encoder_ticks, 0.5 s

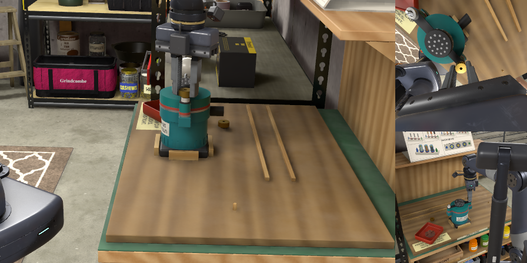R joints -39 20 72 0 88 120, 390 273 168, -1 0 -100, 99 17 -1, 25. Torso joints 405. Camera 1040 -715 525, -50 79 -35, 84 54 3
1599,2271,2871,2050,3053,3409,25,405

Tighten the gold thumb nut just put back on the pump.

1597,2271,2871,2046,3053,3935,40,405
